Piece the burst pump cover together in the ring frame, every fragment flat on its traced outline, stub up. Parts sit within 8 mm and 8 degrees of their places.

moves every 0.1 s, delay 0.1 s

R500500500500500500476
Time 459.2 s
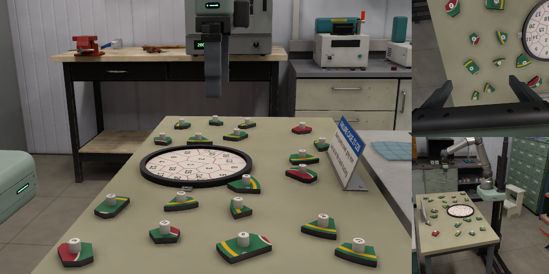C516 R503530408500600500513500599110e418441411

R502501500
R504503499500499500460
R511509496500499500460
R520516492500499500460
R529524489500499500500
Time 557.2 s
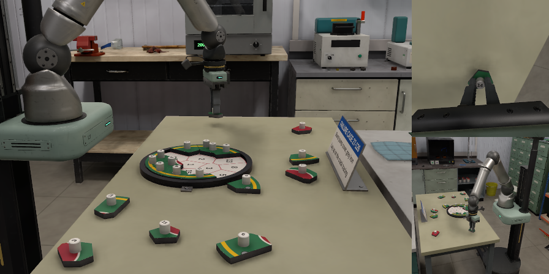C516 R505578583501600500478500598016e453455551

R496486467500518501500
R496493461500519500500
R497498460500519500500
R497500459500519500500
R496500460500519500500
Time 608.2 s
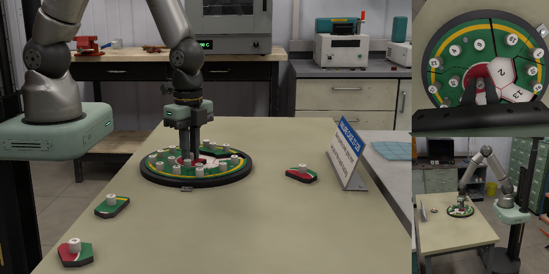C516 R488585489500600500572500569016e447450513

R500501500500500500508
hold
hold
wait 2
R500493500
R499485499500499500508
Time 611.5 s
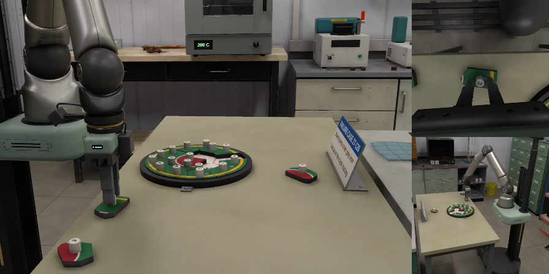C516 R455586434500600501504499600025e427454481

hold
R500501500
R500500500500500500475
hold
hold
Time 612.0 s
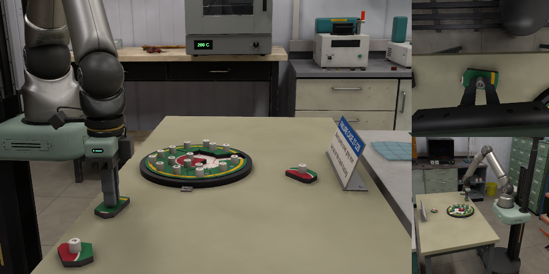C516 R455587434500600500504500600016e427455480

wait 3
R500492501
R501483502500502500500
R507474507500507500500
R514470514500513500500
R523476524500516500500
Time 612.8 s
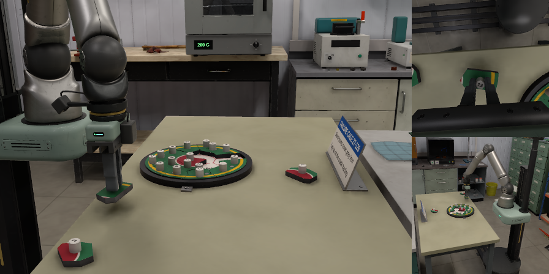C516 R457578436500600500512500599016e426452484

R531485533500517500500
R536493538500518500500
R537497540500518500500
R537499540500518500500
R538500540500518500500
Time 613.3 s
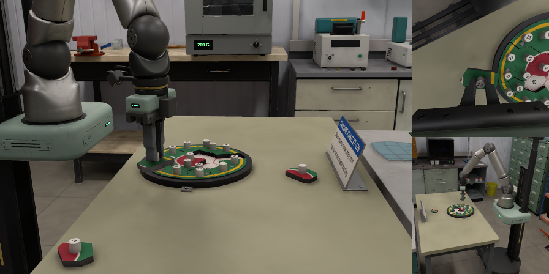C516 R475573456500600500544500590016e432447499

R538500540501518500500
R538500540501518500500
R538499540500518500500
R538499540500518499500
R537502539500517499500
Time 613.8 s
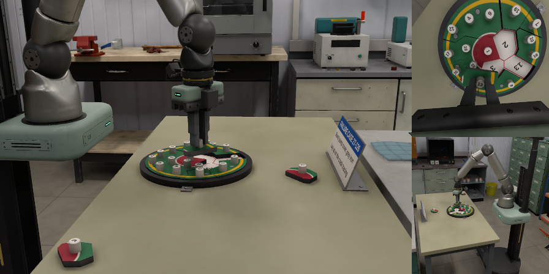C516 R496573478500600500572500569016e443448511

R534505536500517500500
R527509529500517500500
R518511519500515500500
R509512509500510499500
R503512503
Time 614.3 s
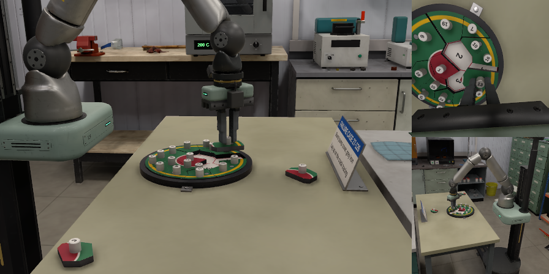C516 R511577494500600500590501544016e453453520

R500509500501501500500
R500506500
hold
hold
hold
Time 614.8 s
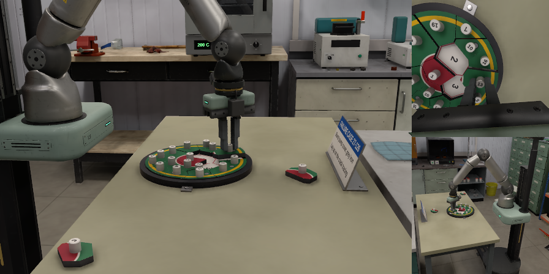C516 R511581494500600500591500542016e456455520

R500500499500499500500
R500501499
R500503499500499500500
R500505500
R501506501
R501505501
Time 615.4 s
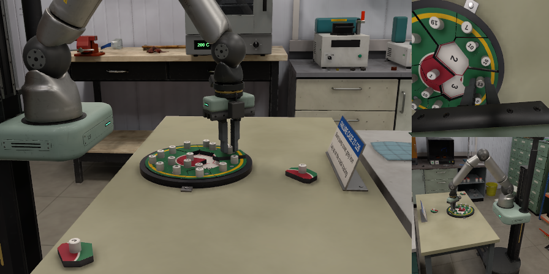C516 R511583494500600500590500543016e457456519

R501503501
hold
R500500500
R500501500500500500510
R500501500500500500508
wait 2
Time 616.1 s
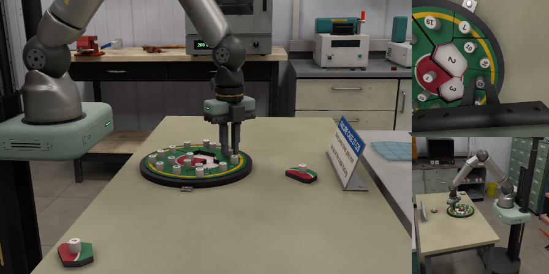C516 R512585494500600500590500543016e458457519

hold
hold
hold
hold
R500493500
R500485499500500500508
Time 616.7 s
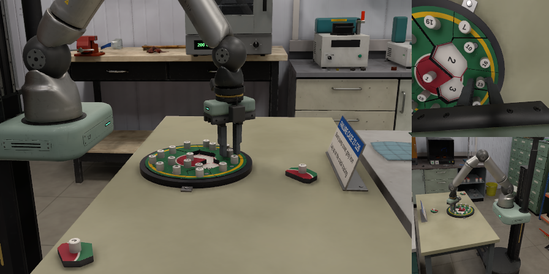C516 R512585494500600500590500543024e458457519

R503478498500498500500
R507476496500495500500
R516481490500492500500
R526488483500490500500
R534495478500489500500
